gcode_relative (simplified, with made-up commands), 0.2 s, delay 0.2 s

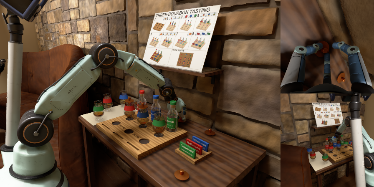R 681 -117 33, 60 3 -80, 45 -84 30, 30, tips 0 -22 146, 21 12 147, -20 11 146. Base. Camera -148 -772 486, 60 75 -29, 78 -63 -1

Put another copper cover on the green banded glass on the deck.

G91 G1 X0.0 Y0.0 Z0.0 A0.0 B0.0 C0.0 S19.5
M100 (thumb) 0.0 1.9 0.2
M100 (middle) 1.3 -0.9 0.4
